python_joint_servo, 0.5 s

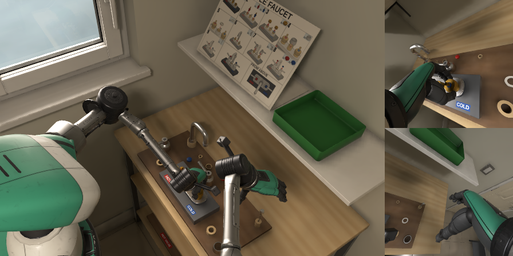R joints 101 17 -86 84 -117 82 -112, 570 27 328, 0 0 -100, 100 0 0, 96, tips 15 -12 123, 21 106 124, 4 106 125, -13 107 122, -28 104 102. L joints 87 51 -109 112 43 -87 121, 470 241 91, 0 0 -100, -64 -77 0, 31, tips 15 -25 124, 24 -71 125, 6 -71 125, -9 -40 59, -21 -40 53. Torso joints 302. Base. Camera 195 -479 1237, 22 65 -73, 95 -31 2
right.servo_j([1.770, 0.299, -1.510, 1.470, -2.049, 1.429, -1.952])
right.gripper.move(0.096)
right.move_thumb(0.015, -0.012, 0.123)
right.move_index(0.021, 0.106, 0.124)
right.move_middle(0.004, 0.106, 0.125)
right.move_ring(-0.013, 0.107, 0.122)
right.move_little(-0.028, 0.104, 0.102)
left.servo_j([1.515, 0.892, -1.898, 1.951, 0.750, -1.520, 2.120])
left.gripper.move(0.031)
left.move_thumb(0.015, -0.025, 0.124)
left.move_index(0.024, -0.071, 0.125)
left.move_middle(0.006, -0.071, 0.125)
left.move_ring(-0.009, -0.040, 0.059)
left.move_little(-0.021, -0.040, 0.053)
torso.move(0.302)
base.move(0.000, 0.000, 0.000)

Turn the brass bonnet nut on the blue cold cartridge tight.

right.servo_j([1.769, 0.301, -1.510, 1.472, -2.050, 1.428, -1.950])
left.servo_j([1.656, 1.200, -2.076, 2.030, 0.727, -0.707, 1.090])
left.gripper.move(0.015)
left.move_thumb(0.016, -0.041, 0.120)
left.move_index(0.023, -0.062, 0.124)
left.move_middle(0.006, -0.062, 0.122)
left.move_ring(-0.010, -0.041, 0.057)
left.move_little(-0.021, -0.040, 0.051)
